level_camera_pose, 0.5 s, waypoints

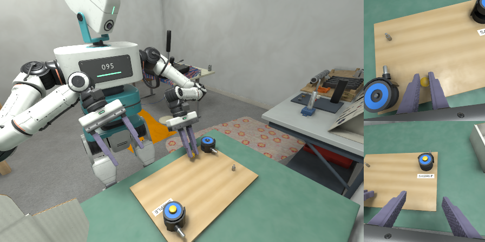R -186 374 437, 48 82 -32, -77 22 -60, 82. L 32 494 569, 29 85 -44, -83 -1 -56, 20. Camera 1340, -2 51 86, 100 3 0
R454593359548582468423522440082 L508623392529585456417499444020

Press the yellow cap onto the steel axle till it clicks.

L524610403532586459421500438008
